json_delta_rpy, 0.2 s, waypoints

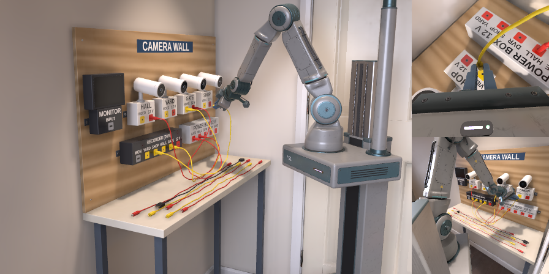R 314 -499 295, 14 -88 -46, 52 46 -72, 11. Base. Camera 1076 1418 542, -34 -92 -19, -94 35 0

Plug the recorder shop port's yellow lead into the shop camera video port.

{"arm": {"position": {"x": 5.6, "y": -1.4, "z": 1.2}, "rotation": {"roll": -0.2, "pitch": 0.2, "yaw": 0.4}, "grip": 0.00}}
